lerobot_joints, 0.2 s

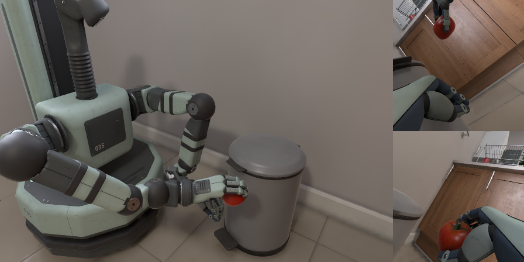R joints 119 23 37 105 -32 31 -48, 582 39 371, 40 68 -61, 68 22 70, 54, tips 12 7 104, 17 73 105, 3 73 105, -11 71 102. L joints 104 -1 10 120 -55 100 -51, 503 94 189, 67 -9 -74, -74 -20 -65, 0, tips 12 -34 104, 18 -42 105, 3 -41 105, -10 -42 102. Torso joints 25. Camera 833 -461 841, -52 71 -47, 81 59 0
{"right_j1.pos": 118.6, "right_j2.pos": 22.8, "right_j3.pos": 36.6, "right_j4.pos": 105.4, "right_j5.pos": -31.7, "right_j6.pos": 30.9, "right_j7.pos": -47.6, "right_grip.pos": 67, "right_thumb_x.pos": 11.9, "right_thumb_y.pos": 7.0, "right_thumb_z.pos": 104.3, "right_index_x.pos": 17.2, "right_index_y.pos": 73.1, "right_index_z.pos": 105.5, "right_middle_x.pos": 3.1, "right_middle_y.pos": 73.2, "right_middle_z.pos": 104.9, "right_ring_x.pos": -10.9, "right_ring_y.pos": 71.0, "right_ring_z.pos": 102.3, "left_j1.pos": 104.4, "left_j2.pos": -1.4, "left_j3.pos": 9.9, "left_j4.pos": 120.4, "left_j5.pos": -55.1, "left_j6.pos": 99.9, "left_j7.pos": -50.7, "left_grip.pos": 0, "left_thumb_x.pos": 12.2, "left_thumb_y.pos": -34.3, "left_thumb_z.pos": 104.4, "left_index_x.pos": 18.0, "left_index_y.pos": -41.8, "left_index_z.pos": 105.4, "left_middle_x.pos": 3.5, "left_middle_y.pos": -41.0, "left_middle_z.pos": 105.0, "left_ring_x.pos": -10.3, "left_ring_y.pos": -42.1, "left_ring_z.pos": 102.3, "t1.pos": 24.7}

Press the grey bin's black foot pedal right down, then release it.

{"right_j1.pos": 122.3, "right_j2.pos": 18.5, "right_j3.pos": 40.6, "right_j4.pos": 105.0, "right_j5.pos": -26.4, "right_j6.pos": 37.0, "right_j7.pos": -44.9, "right_grip.pos": 48, "right_thumb_x.pos": 13.9, "right_thumb_y.pos": 26.0, "right_thumb_z.pos": 102.3, "right_index_x.pos": 17.8, "right_index_y.pos": 62.5, "right_index_z.pos": 105.1, "right_middle_x.pos": 3.3, "right_middle_y.pos": 67.7, "right_middle_z.pos": 104.2, "right_ring_x.pos": -10.4, "right_ring_y.pos": 68.6, "right_ring_z.pos": 102.2, "left_j1.pos": 96.4, "left_j2.pos": -1.4, "left_j3.pos": 8.8, "left_j4.pos": 115.0, "left_j5.pos": -52.1, "left_j6.pos": 103.0, "left_j7.pos": -51.9, "left_grip.pos": 0, "left_thumb_x.pos": 13.0, "left_thumb_y.pos": -38.0, "left_thumb_z.pos": 103.2, "left_index_x.pos": 17.5, "left_index_y.pos": -38.8, "left_index_z.pos": 104.4, "left_middle_x.pos": 3.6, "left_middle_y.pos": -40.1, "left_middle_z.pos": 104.5, "left_ring_x.pos": -10.3, "left_ring_y.pos": -42.0, "left_ring_z.pos": 102.3, "t1.pos": 24.7}
